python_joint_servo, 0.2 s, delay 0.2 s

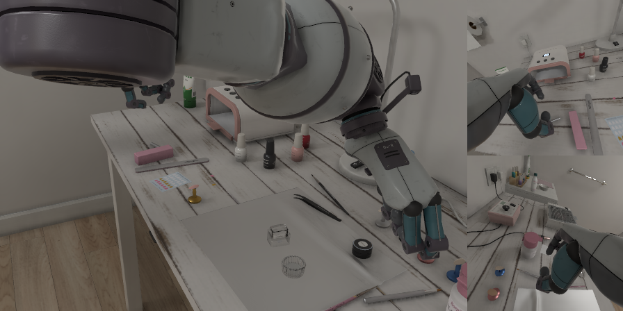R joints -10 95 17 75 67 -89 147, 469 -943 110, 12 -20 -97, -86 -50 -1, 20, tips 24 30 133, 25 86 135, 9 54 93. L joints 104 -1 -84 65 53 -56 53, 834 -330 110, -8 -20 -98, -92 39 0, 20, tips 24 -30 133, 25 -86 135, 8 -54 93. Torso joints 408. Camera -145 -888 524, 85 30 -44, 33 -94 1
right.servo_j([-0.181, 1.661, 0.289, 1.316, 1.166, -1.561, 2.568])
right.gripper.move(0.020)
right.move_thumb(0.024, 0.030, 0.133)
right.move_index(0.025, 0.086, 0.135)
right.move_middle(0.009, 0.054, 0.093)
left.servo_j([1.822, -0.023, -1.464, 1.136, 0.932, -0.971, 0.932])
left.gripper.move(0.020)
left.move_thumb(0.024, -0.030, 0.133)
left.move_index(0.025, -0.086, 0.135)
left.move_middle(0.008, -0.054, 0.093)
torso.move(0.408)

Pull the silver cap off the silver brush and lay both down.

finish()
